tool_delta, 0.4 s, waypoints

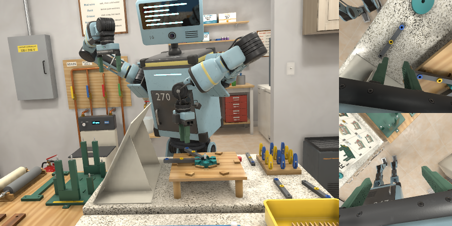R -292 19 1359, 0 100 0, -83 0 56, 110. L 45 326 1132, 0 100 -1, 41 -1 -91, 32. Base. Camera 1336, -1 18 98, 100 6 0

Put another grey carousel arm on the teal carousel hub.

R500500501500500500500 L504474559500500546500 B500500500
